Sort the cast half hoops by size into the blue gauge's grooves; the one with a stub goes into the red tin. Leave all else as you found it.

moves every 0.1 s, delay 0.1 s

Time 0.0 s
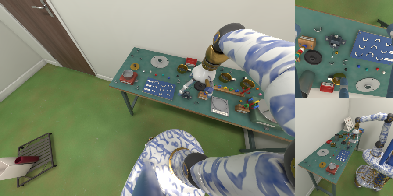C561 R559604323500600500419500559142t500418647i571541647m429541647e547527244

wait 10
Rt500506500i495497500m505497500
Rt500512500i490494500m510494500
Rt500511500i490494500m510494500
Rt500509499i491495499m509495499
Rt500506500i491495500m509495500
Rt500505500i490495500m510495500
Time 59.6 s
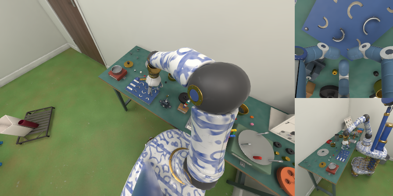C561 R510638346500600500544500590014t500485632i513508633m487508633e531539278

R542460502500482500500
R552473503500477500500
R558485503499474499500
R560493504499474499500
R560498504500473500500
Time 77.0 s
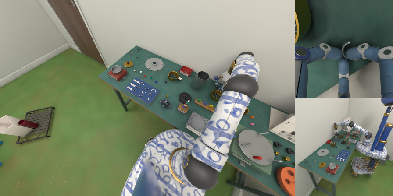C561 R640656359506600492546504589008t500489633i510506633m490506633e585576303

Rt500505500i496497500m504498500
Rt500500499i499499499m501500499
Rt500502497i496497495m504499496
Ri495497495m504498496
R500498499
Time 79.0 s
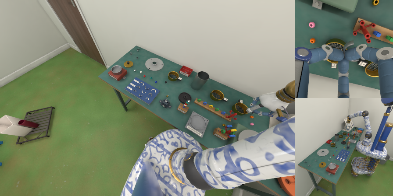C561 R642624293503600499424503564003t500491632i509505633m492504632e573533255

R503482445499468502500
R503483447500469502500
R502485451500471502500
R502489463500478501500
R501493477500486500500
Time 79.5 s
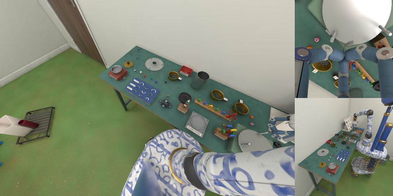C561 R642616268500600500402500520003t500491632i509505633m492504632e567530245

R501496489500493500500
hold
R501500500i495496496m504501499
R500500500499500500500
hold
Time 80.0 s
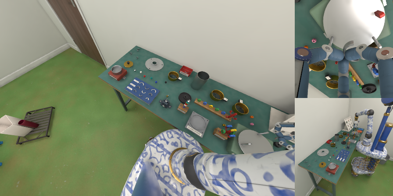C561 R642614263500600500401500510003t500491632i509505633m492504632e566530243

hold
hold
B500503500
B500507500
B500512500
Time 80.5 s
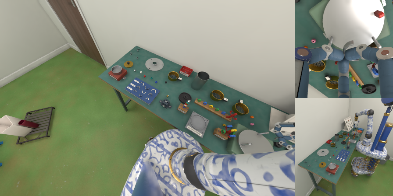C561 R642614263500600500401500510003t500491632i509505633m492504632e566530243

B500517500
B500522500
B500526500
B500530500
B500534500
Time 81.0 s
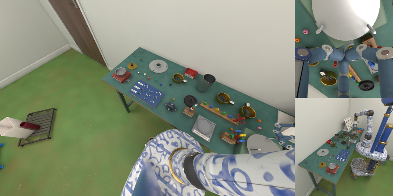C561 R642614263500600500401500510003t500491632i509505633m492504632e566530243

B500538500
B500543500
B499546500
B499549500
B500551500
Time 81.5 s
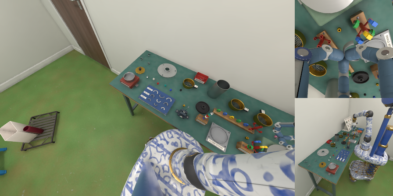C561 R642614263500600500401500510003t500491632i509505633m492504632e568530242

B500553500
B500555500
B500557499
B500559499
B500560500
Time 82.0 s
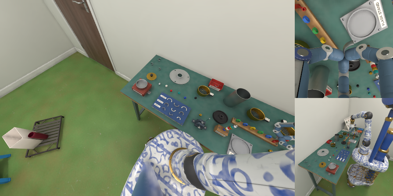C561 R642614263500600500401500510003t500491632i509505633m492504632e566530243

B500560500
B499560500
B499559500
Rt500501499i495496495 B500558500
B500556500
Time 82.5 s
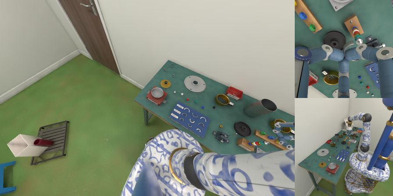C561 R642614263500600500401500510003t500491632i509505633m492504632e569530241

B500555500
B500553500
B500551500
B500547500
B500544500
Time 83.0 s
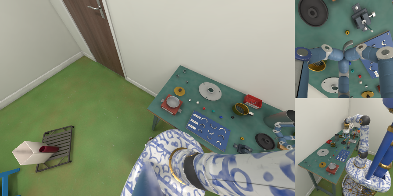C561 R642614263500600500401500510003t500490632i509504632m492504633e568530242

B499541500
B499538500
B500534500
B500530500
B500524500
